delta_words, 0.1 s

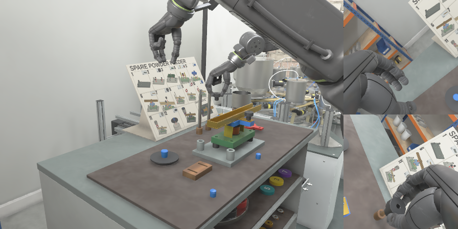R 160 221 992, -6 100 1, -99 -6 11, 19, tips 13 25 104, 19 57 105, 4 55 105, -8 35 48, -18 34 43. L -11 76 747, 0 100 0, 75 0 -66, 25, tips 13 -21 105, 20 -58 105, 5 -58 105, -8 -34 56, -18 -33 50. Base. Camera 397, 0 29 96, 100 0 0

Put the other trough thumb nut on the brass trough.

R right 3 up 1 near 10 tipnear 1 ccw 13 close 15t503525490i498486496m501487495r500500500l500500500 L right 0 open 1t500501500i501500501m500500500r500500500l500500500
